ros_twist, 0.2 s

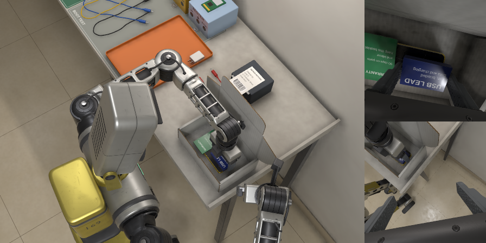R 388 -226 249, 22 36 -91, 84 -54 0, 110. L 407 -15 40, 0 0 -100, 10 -100 0, 79. Base. Camera -2 -502 1450, 22 42 -88, 88 -47 0

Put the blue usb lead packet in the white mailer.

right_twist: {linear: {x: 0.000, y: 0.000, z: 0.000}, angular: {x: 0.00, y: 0.00, z: 0.00}}
right_gripper: {position: 0.110}
left_twist: {linear: {x: -0.001, y: 0.000, z: -0.051}, angular: {x: -0.03, y: -0.04, z: 0.00}}
left_gripper: {position: 0.092}
cmd_vel: {linear: {x: 0.000, y: 0.000}, angular: {z: 0.00}}
